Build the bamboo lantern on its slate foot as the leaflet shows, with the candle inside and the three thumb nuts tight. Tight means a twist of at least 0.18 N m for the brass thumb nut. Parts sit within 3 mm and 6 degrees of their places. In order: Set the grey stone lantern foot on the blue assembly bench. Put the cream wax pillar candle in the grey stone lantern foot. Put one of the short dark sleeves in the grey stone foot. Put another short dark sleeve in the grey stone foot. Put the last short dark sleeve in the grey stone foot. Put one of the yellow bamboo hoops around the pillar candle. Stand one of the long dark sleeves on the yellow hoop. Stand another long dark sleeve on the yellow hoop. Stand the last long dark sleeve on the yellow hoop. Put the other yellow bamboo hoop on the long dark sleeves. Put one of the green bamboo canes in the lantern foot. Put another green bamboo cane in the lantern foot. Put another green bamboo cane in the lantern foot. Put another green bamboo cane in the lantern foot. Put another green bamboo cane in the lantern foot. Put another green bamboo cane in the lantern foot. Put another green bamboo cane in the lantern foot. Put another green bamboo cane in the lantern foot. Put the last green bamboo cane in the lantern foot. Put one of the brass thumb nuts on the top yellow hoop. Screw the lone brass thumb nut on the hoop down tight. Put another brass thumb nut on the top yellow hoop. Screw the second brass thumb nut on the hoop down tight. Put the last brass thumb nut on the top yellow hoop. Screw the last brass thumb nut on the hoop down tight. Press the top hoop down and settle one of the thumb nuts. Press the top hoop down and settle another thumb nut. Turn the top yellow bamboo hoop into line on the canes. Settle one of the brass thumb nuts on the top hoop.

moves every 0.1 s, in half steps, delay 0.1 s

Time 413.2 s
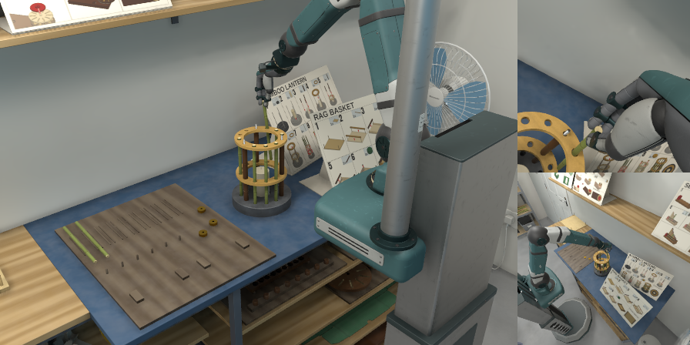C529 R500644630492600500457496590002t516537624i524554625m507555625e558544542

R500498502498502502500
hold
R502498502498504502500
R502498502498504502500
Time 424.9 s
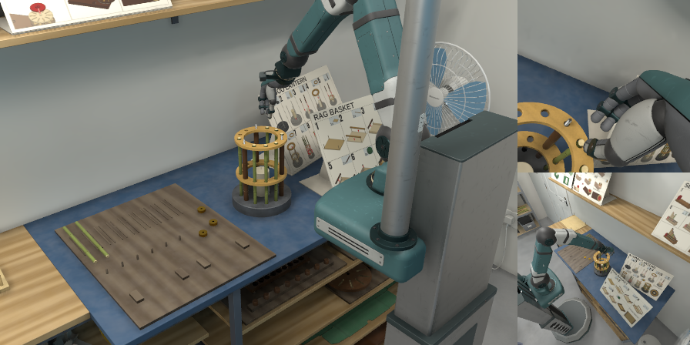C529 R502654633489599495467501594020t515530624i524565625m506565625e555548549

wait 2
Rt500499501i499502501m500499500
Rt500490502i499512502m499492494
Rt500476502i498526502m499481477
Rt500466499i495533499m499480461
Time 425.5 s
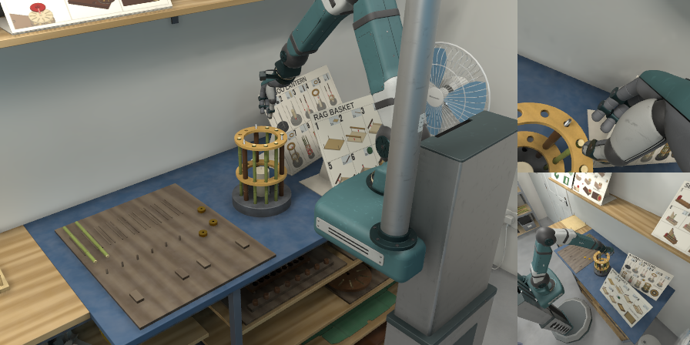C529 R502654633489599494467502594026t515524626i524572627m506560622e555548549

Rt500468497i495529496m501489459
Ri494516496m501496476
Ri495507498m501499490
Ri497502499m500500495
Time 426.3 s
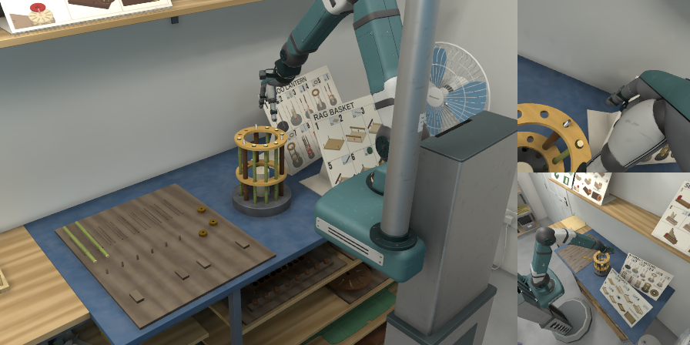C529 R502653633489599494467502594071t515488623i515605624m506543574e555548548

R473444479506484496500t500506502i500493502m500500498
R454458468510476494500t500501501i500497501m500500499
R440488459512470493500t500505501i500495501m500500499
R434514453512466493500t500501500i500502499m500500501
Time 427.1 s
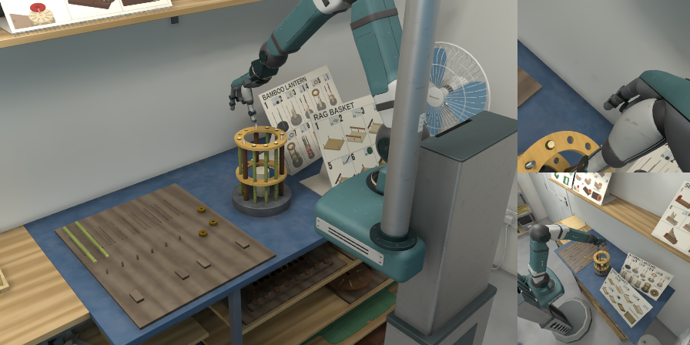C529 R482649618497600507433493574058t515497625i516596626m506543573e552546541

R429534445516466495500t500502499
R429532445516466495500t500504500i500496500
R429532445516466495500t500505500
R429534445516466495500t500505500i500495497
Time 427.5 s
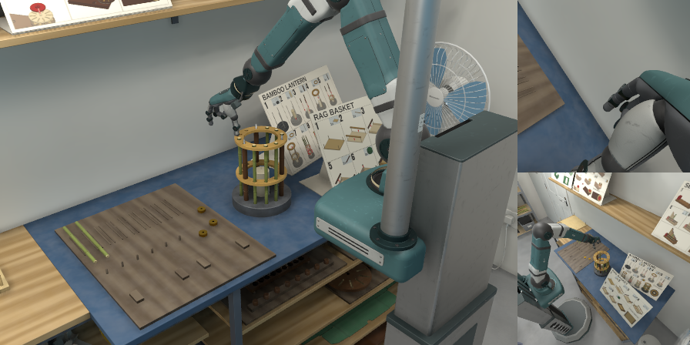C529 R468656608499598518416489554054t515499624i516593625m506544574e545548541

R429534445518466497500t500504499
R429534443518466497500t500504496i499495493
R431534441518468497500t500505493
R429536441518468497500t500504493i500496492
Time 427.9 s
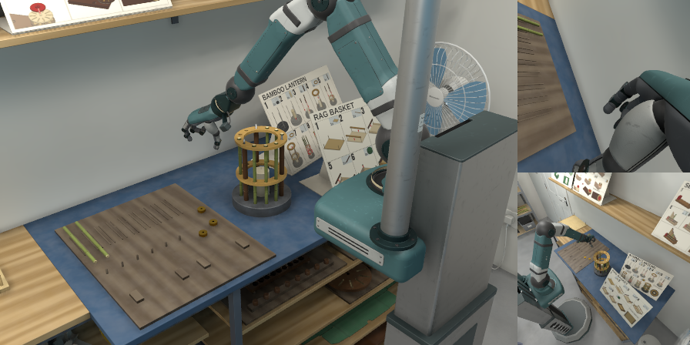C529 R453663597496595530405487530044t515505622i515586620m506544574e536552541

R427536443518468497500t500503494i500497494
R427536441520468499500t500505491i501495493
R427536441520468499500t500506491i500496494
R427538439520468499500t501505493i501495495
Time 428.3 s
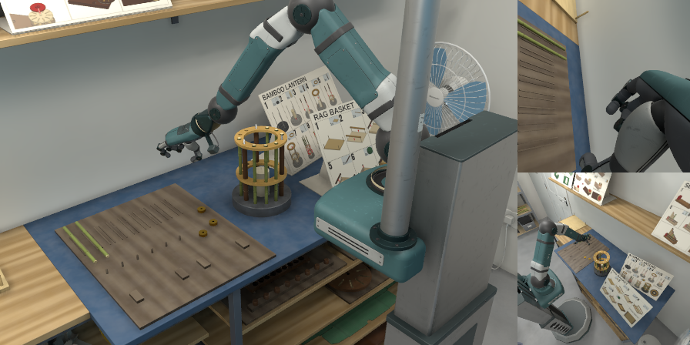C529 R438671586489590541401486504035t516512613i516580611m506544574e525558540

R425538439520468501500t501505496
R425538437522468501500t501505498i501496499
R425538437522468501500i500496500
R423540438522470503500t500505499i500495500
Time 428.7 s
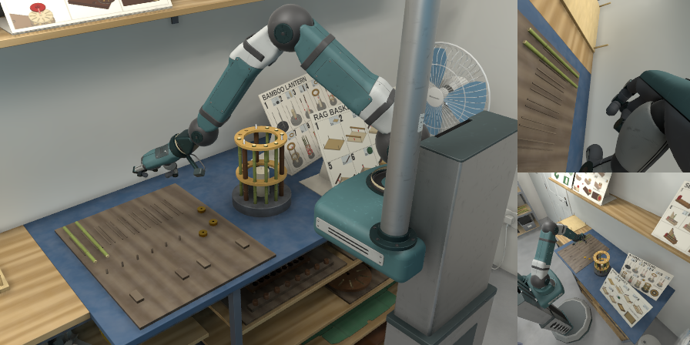C529 R422679574479583551403488479027t516518607i516576608m506544574e515567537

R423542438522470503500i500495500
R421542436524470503500t501504500i501495500
R421542434524470503500t501502500i501495500
R421546436524472505500t501509500i501495500
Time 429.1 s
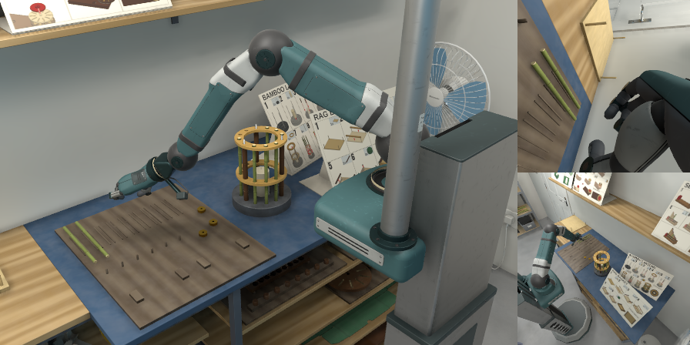C529 R405687561466573559410493457019t517522606i517569608m506544574e504579532

R421552436524472505500i500495500
R433560445522476505500t500508500i500495500
R454570460514484503500t499497499i500498499
R475568475508492504500t500498499i501496498m500500498
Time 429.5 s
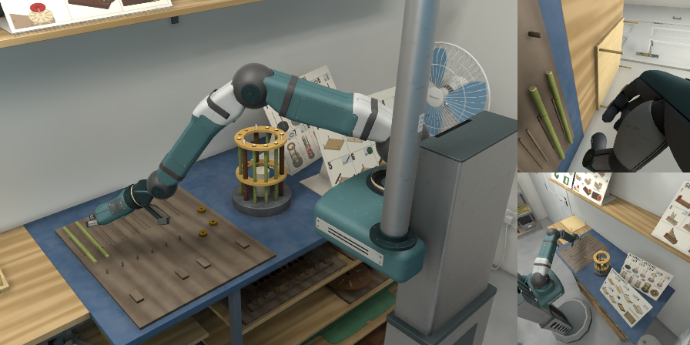C529 R390699550453562563420499440008t517531606i518564608m506543574e495595527

R489554488504496502500t501500500i500498500m500500501
R498532496t501502501m500500501
R500512498t500504501m500500501
Rt500501499i501498499
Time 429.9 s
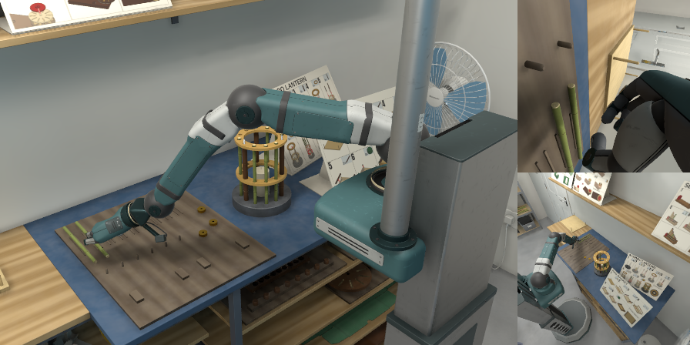C529 R387709548451560563421500438008t518530607i518562608m506543574e492607526

Rt500502500i500499500
R500500500t500501499i500498499
R500508500t500503499i500497499m500500497
R498524502t500501500i500501500m500501500
R498536502t500500501m500500501
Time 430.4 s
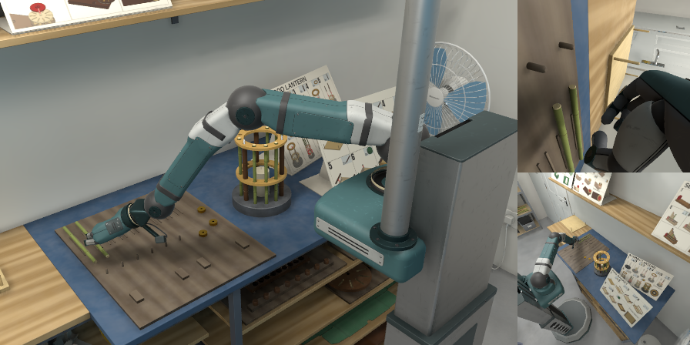C529 R387709548451560563421500438004t518533606i518560607m506543573e492608526

R500544502t500499501
R502540502
R502532502
R502524500
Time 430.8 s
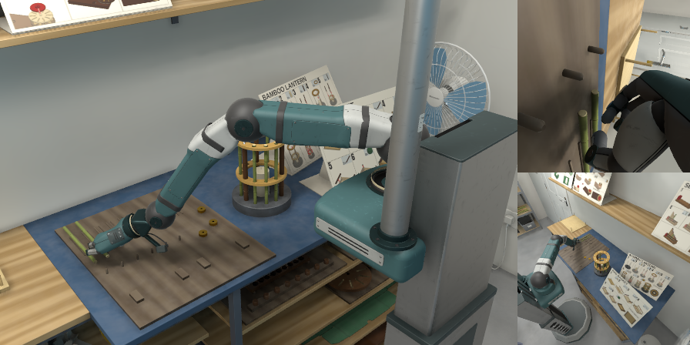C529 R387718548451560563421500438005t518533607i518562607m506543574e491616526

R500516500
R500510500
hold
hold
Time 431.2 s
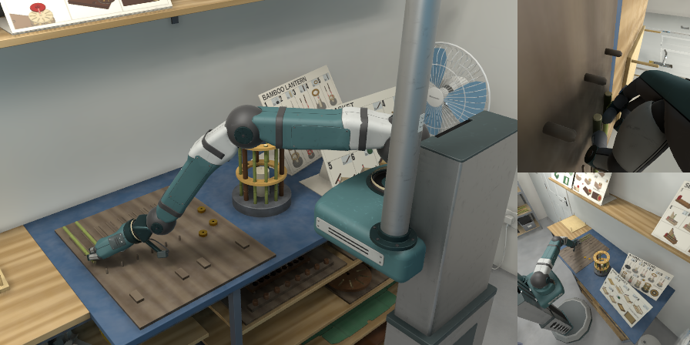C529 R387721548451560563421500438005t518532607i518562607m506543574e490619526

Rt500505500i500496501
hold
Ri501495501
Ri501495500
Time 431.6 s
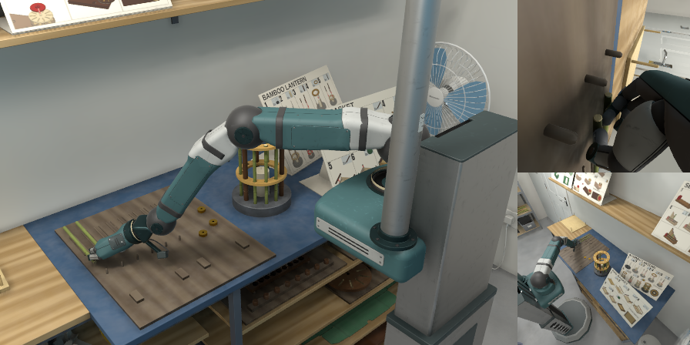C529 R387721548451560563421500438000t518536607i518558608m506543574e490619526

Rt500497500i501494500
Ri500497499
Rt501504497i501494496m500500499
Rt502513493i502491493m500500497
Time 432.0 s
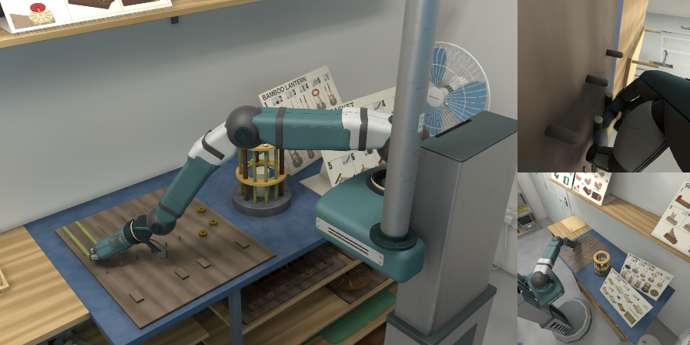C529 R387722548451560563421500438000t517534607i519554608m506543574e490619526

R502500500t502517489i503487490
R504500496t502515491i502488491m500500497
R508502492t502517490i502485490m500500497
R509500488500498500500t502513493i502488493m500500497
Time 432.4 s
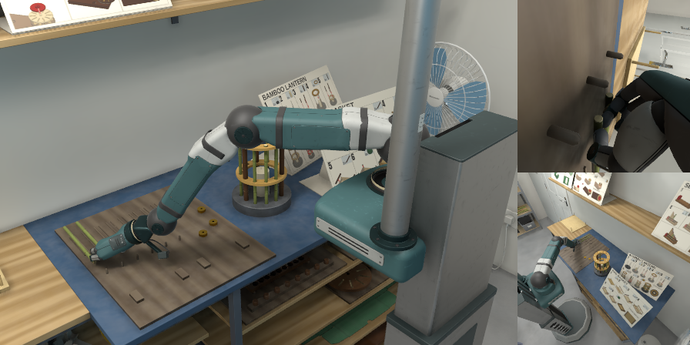C529 R388722548451560563421500438000t517535606i519555608m506543571e490619526

R513500485t502510495i502491495m500500497
R513500485t502509495i502492495m500500497
R511500487500498500500m500500497
R508502492t501510495i498491494m500500497
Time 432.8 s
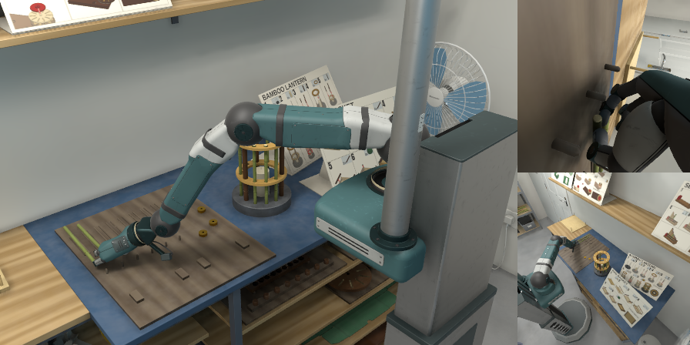C529 R390721545450560562422500437000t518536606i522554609m506543567e490617525

R504502496t501508496
Rt501503499i501497499m500500501
Rt501499500i503501501
Rt501497499i503503500
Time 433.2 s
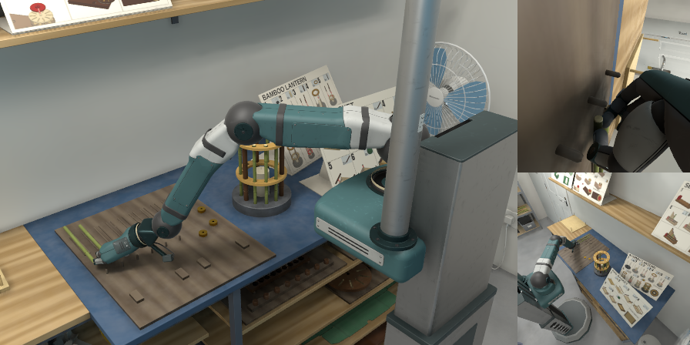C529 R391722544450560562422500437000t517535607i520555609m506543566e490616524

Rt500494500i501505500
Ri501505500
Rt500499500i501506500m500500501
Ri501506500
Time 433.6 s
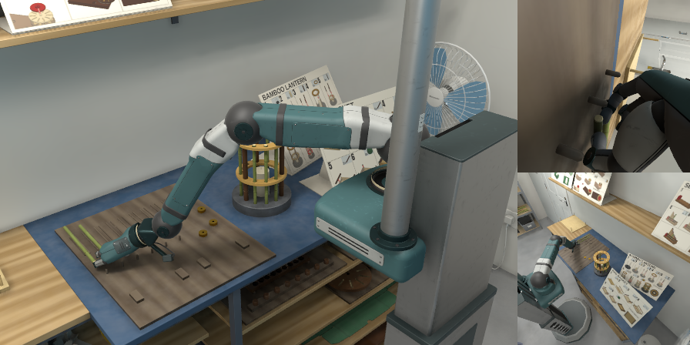C529 R391722544450560562422500437006t518530607i522559608m506543567e490616524

hold
R498504500i501504501
R496508502
R496508502
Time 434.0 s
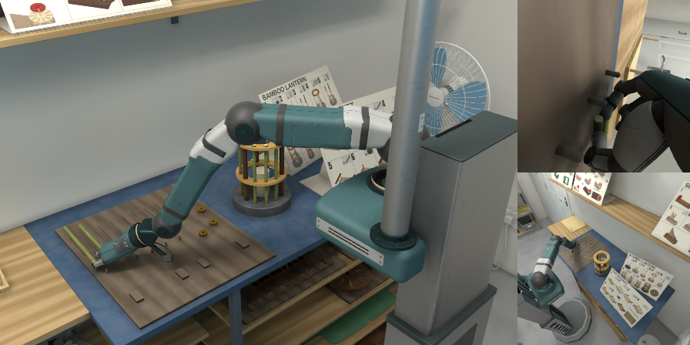C529 R391722544449560562422500437006t518532606i523562607m506543567e490616524

hold
R498508502t500505500i496498501m500500507
Ri496497501
hold
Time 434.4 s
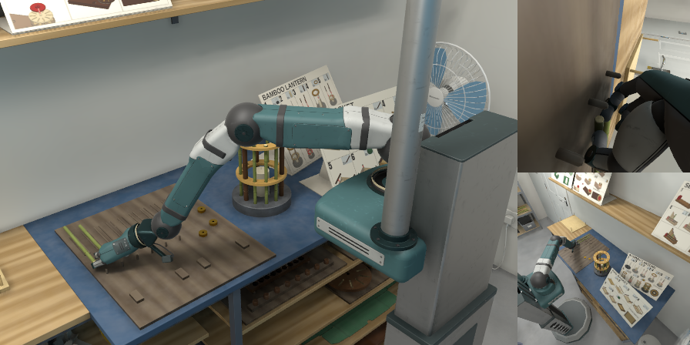C529 R391722543449560562422500437003t518534606i520560607m506543571e490617524

Rt500498500i499496501
Ri500496500
Rt500500499i500498499
R500504502t501510495i501492495m500500497
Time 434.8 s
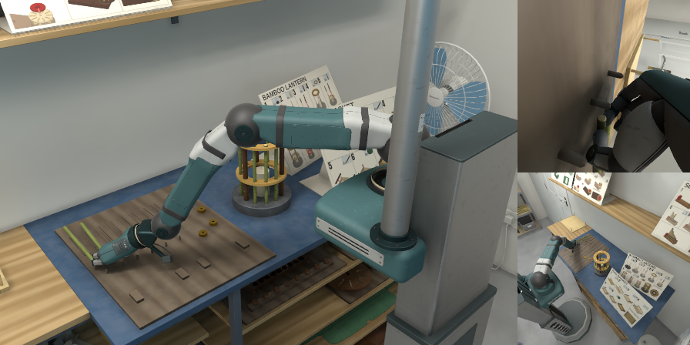C529 R390722543450560562422500437001t517533606i518557608m506543574e490617524

Rt502516492i503487492
Rt502516492i503486492m500500497
Rm500500497
Rt502516491i503485491m500500497
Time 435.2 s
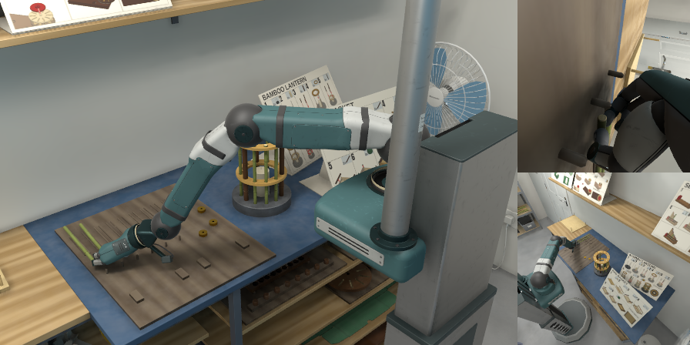C529 R390723544450560562422500437000t517536606i519556607m506543571e490617524

Rm500500497
Rm500500497
hold
Rm500500497
R500498500498500498500
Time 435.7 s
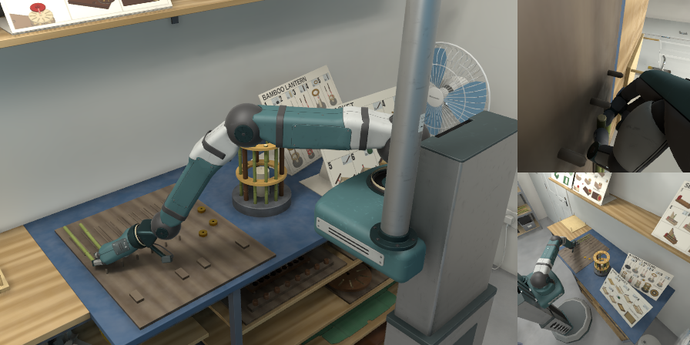C529 R390722544450560562422500437000t517536606i519556607m507544567e490617524

R498490500496502496500
R494478496492504494500t502515491i502486491m500501498
R492468494488506491500t502511494i502490494m500501498
R490460490483508489500t501507496i500493496m500501498
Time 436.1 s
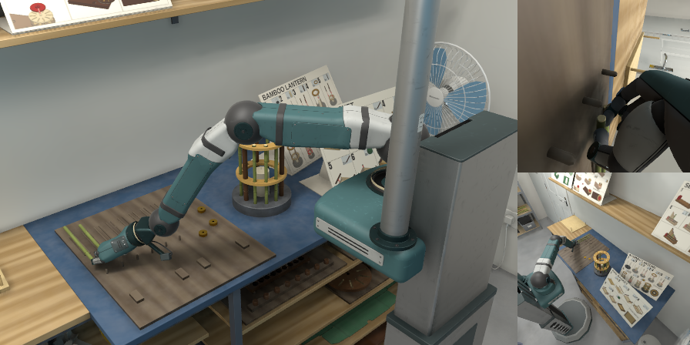C529 R390721543452563561421500438000t517536606i519556608m507544564e490615524

R487454489481510487500
R485452485479512485500
R481446483475516483500i501494496
R479444481473518483500
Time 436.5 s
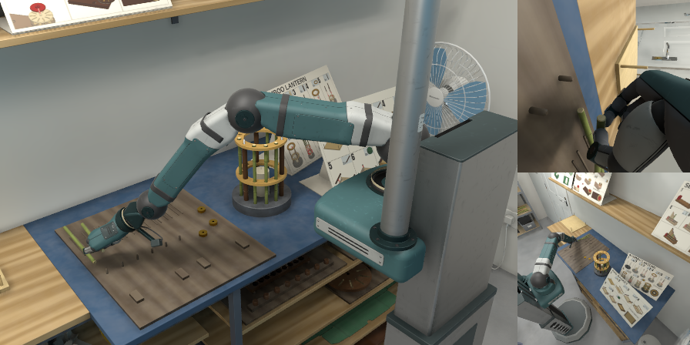C529 R388712541463575554417500444000t518536606i519556608m507545563e491608523

R481446477473520485500
R481448477473522485500
R483450477473524487500
R483452479473524489500
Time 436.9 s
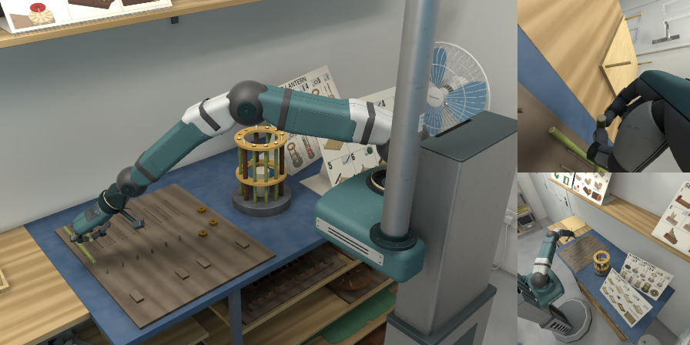C529 R384701536479588542410500456000t518536606i519556607m507545563e492603522

R487456481474526491500
R493460484474526493500
R497464486476528493500
R502466492476528495500
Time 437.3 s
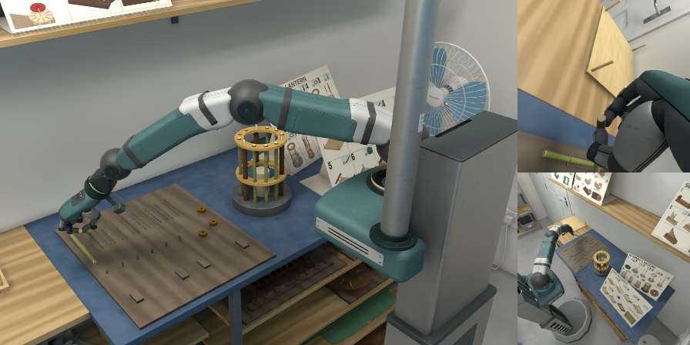C529 R382692531492596527403499474000t518536606i519556607m507545563e492602521

R508466496478528497500
R514466501478528499500
R520466505478530499500
R524464509478530501500
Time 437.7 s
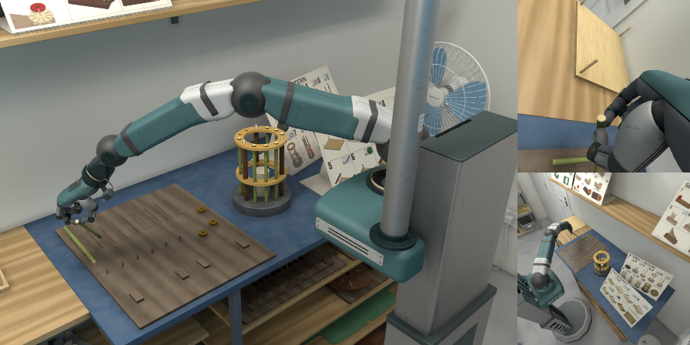C529 R384685529499599511400499495000t518536606i519556607m507545563e494597521

R524462509478530501500
R526458509478530503500
R528452509478530505500
R528448509480528505500
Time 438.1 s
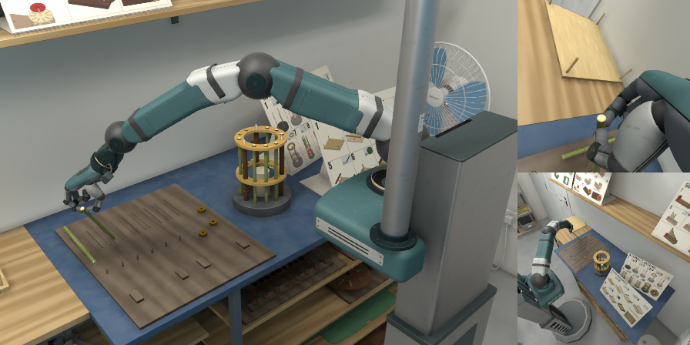C529 R389677530498600495402499518000t518536606i519556607m507545563e498587522

R528448507480526505500
R524454507482524505500
R522460507484522505500
R518468507488518505500
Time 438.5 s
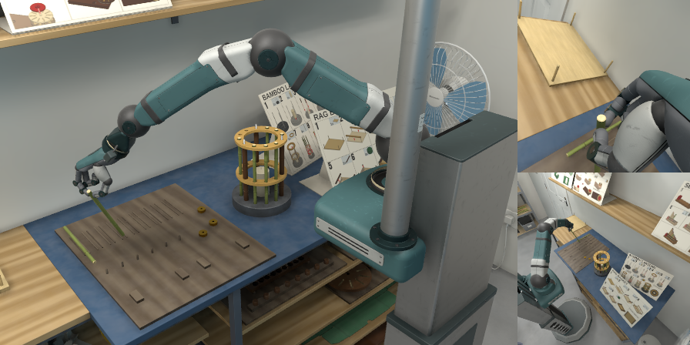C529 R394666531491598482407499538000t518536606i519556607m507545563e505575523

R514472505490514502500
R510480502492510502500
R506486502494506500500
R504492502498504500500
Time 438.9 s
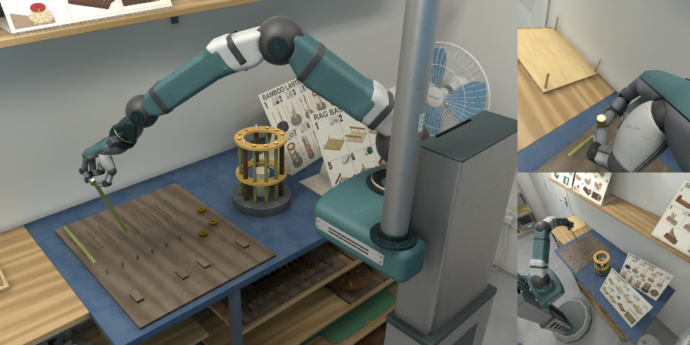C529 R397660532486596476412500548000t518536606i519556607m507545563e509570523

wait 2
R500500500500500500500
hold
R504500502
R506496506500502500500
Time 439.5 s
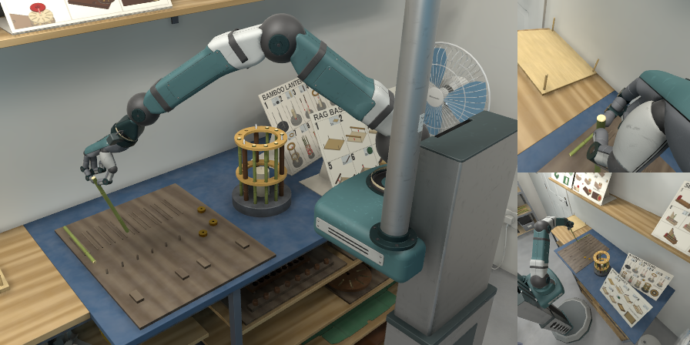C529 R398659532486596475413500549000t518536606i519556607m507545563e509569523

R511492512498504500500
R517490517498506502500
R523488525498506502500
R529484531498508502500
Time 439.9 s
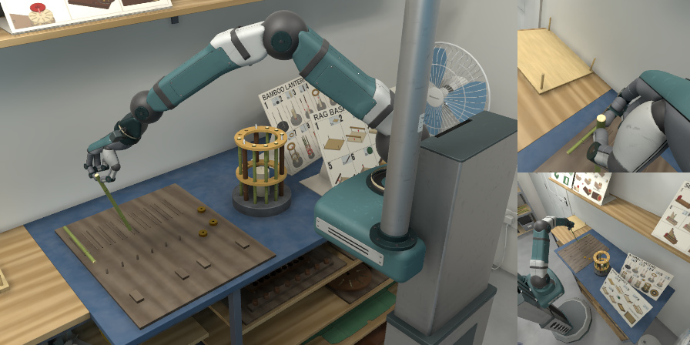C529 R400658534484595474414500552000t518536606i519556607m507545563e511567523

R534482536498510502500
R536478540498512502500
R538478542496512502500
R540478540496512502500
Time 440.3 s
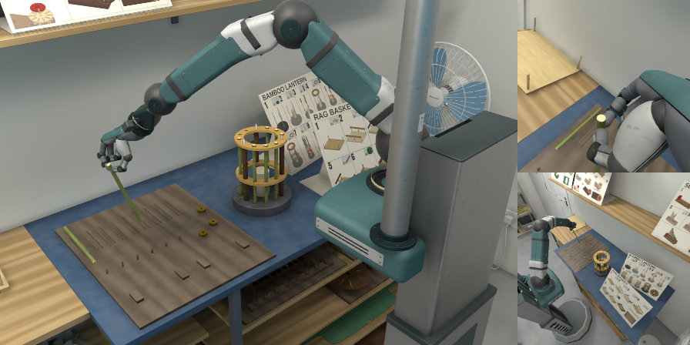C529 R406654541481595474418499558000t518536606i519556607m507545563e517562526

R540480542498512502500
R540480542498512502500
R538478542496514502500
R538478542496514502500
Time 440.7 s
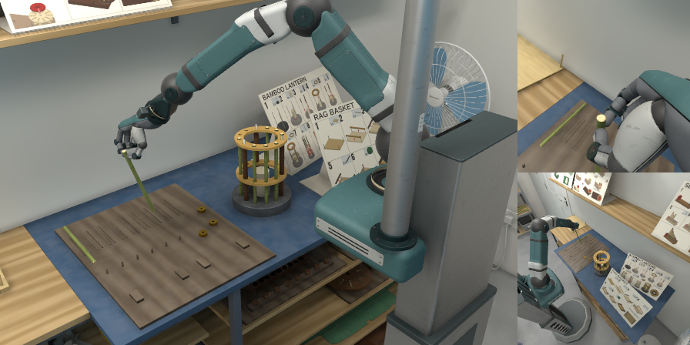C529 R414650550476594474424499565000t518536606i519556607m507545563e524556527

R540478542498512502500
R540478542498512504500
R540478542498514504500
R538480542496514502500
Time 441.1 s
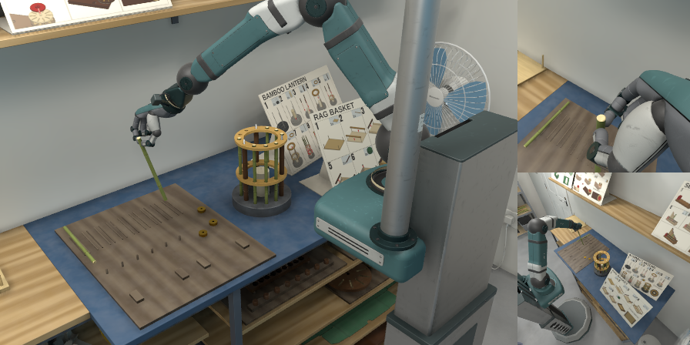C529 R422645559471592474431498572000t518536606i519556607m507545563e530552529

R538480542498514502500
R538478542498514504500
R540478542498514504500
R540478542498514502500
